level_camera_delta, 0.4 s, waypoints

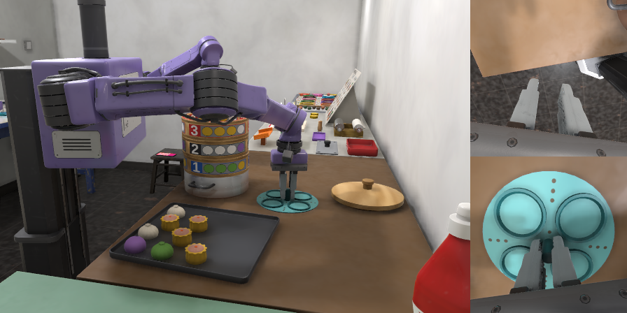R 148 391 1022, 0 100 0, -100 0 -1, 15. L -88 212 1413, 0 100 0, -56 0 -83, 28. Base. Camera 1303, 0 27 96, 100 0 0

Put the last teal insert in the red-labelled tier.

R499462500500500500497 L500500500 B500500500
